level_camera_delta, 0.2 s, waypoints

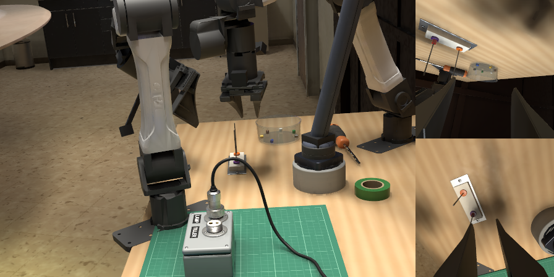R 59 331 1138, 1 100 6, 98 0 -22, 30. L -77 349 1188, 69 65 32, -42 0 91, 75. Camera 1301, -3 32 95, 100 9 0

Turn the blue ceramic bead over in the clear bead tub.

R515498511499529500500 L500500500500500500500
